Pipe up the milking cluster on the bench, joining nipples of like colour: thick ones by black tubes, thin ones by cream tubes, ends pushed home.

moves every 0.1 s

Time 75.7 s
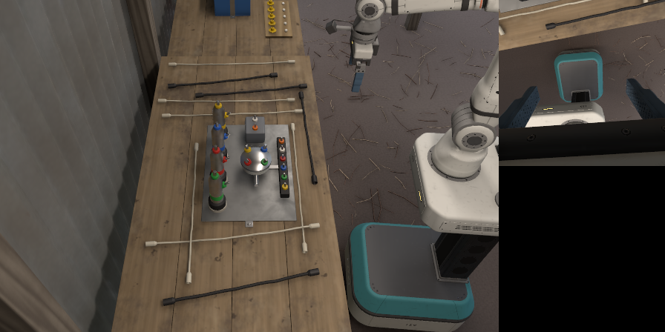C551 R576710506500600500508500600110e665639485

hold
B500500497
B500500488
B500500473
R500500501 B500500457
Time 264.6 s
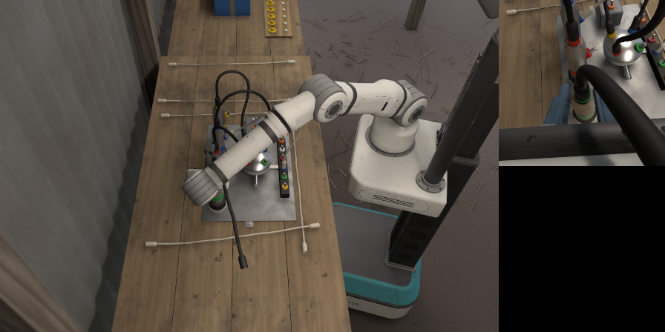C551 R475757454505568573600500493028e546691461

hold
hold
hold
hold
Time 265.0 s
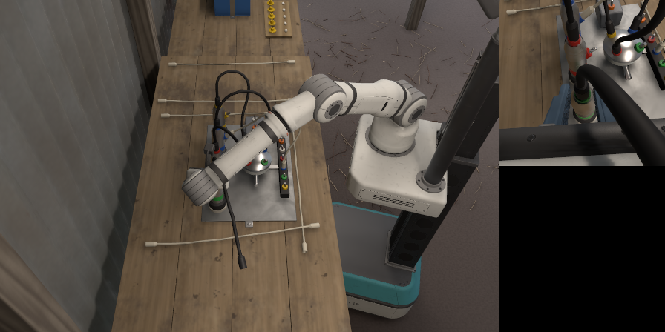C551 R475757454505568573600500493028e546691461

R499496491500500500508
R497491481500500501512
R490491478500500505500
R483493482499500509500
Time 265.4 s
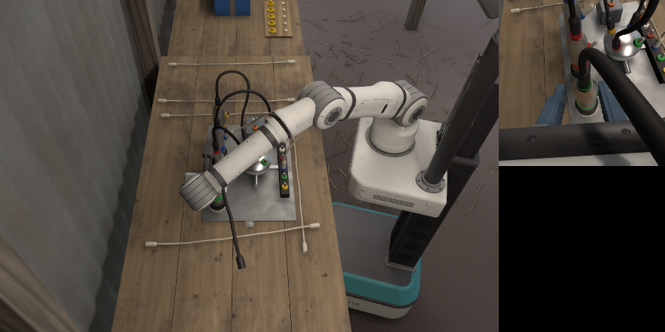C551 R473755448503568573600502493040e545695457

R475494488498500513500
R470496492498500516500
R468497494498500518500
R468495494498500519500
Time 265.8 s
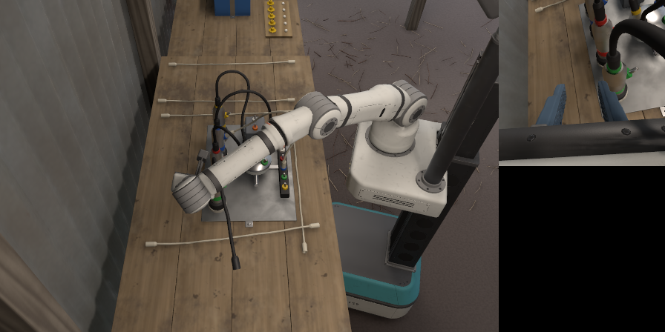C551 R461752444489569571597524492040e543701456

R469485492497500518500
R470475489496499517500
R475466487495498515500
R480461486495497512500
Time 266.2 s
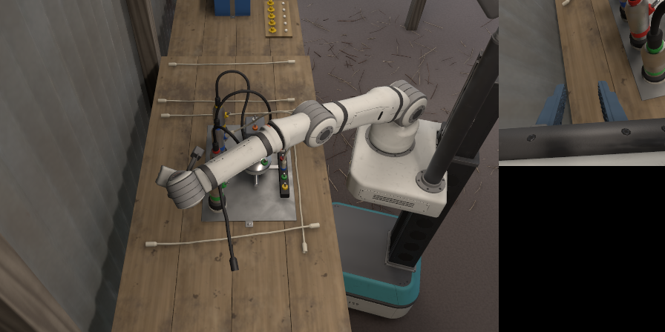C551 R449743440471568567588546491040e542707454

R486459487495495511500
R490461488495492513500
R496464491494490514500
R503472493493489514500
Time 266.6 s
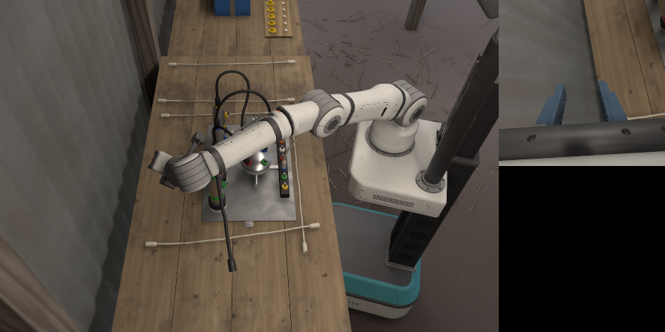C551 R445726435452566558579561495040e547695456

R505479494493488513500
R507481496493488513500
R508480496493489512500
R508481495493489512500
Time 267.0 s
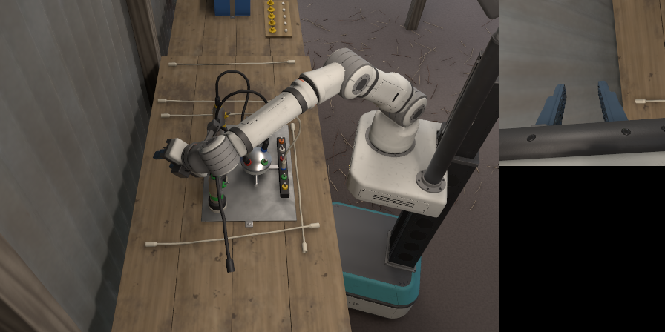C551 R447717433432560542566575500040e560672464

R507481495493488513500
R508480495493488513500
R508479495493489513500
R508480495493489512500
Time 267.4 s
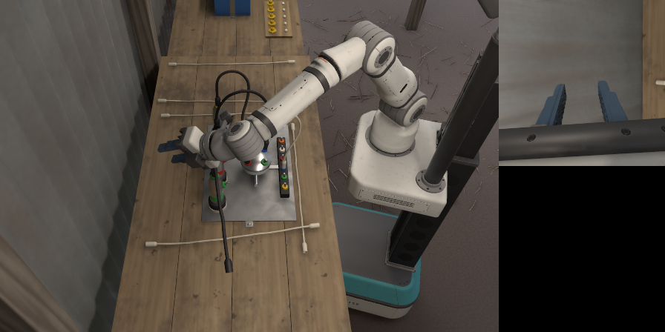C551 R451709430416549523550586501040e571659472

R507482495494489511500
R507483496495491510500
R505489497497494507500
hold
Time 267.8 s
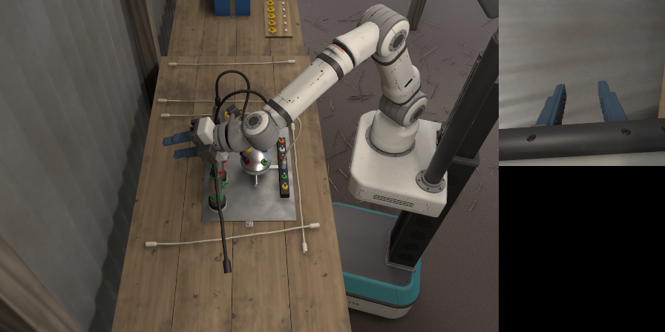C551 R454702429408537509538593501040e578653478

hold
hold
hold
R500499500
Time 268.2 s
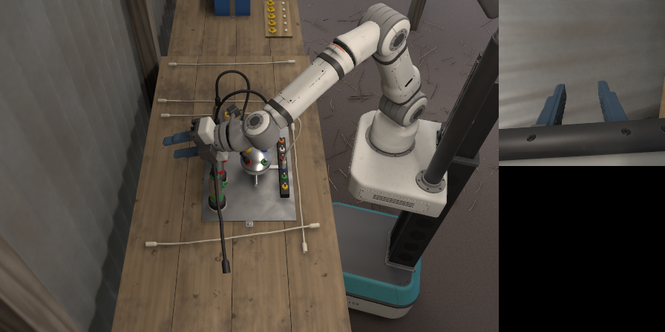C551 R454702429407537508537593501040e578653478

hold
hold
hold
hold
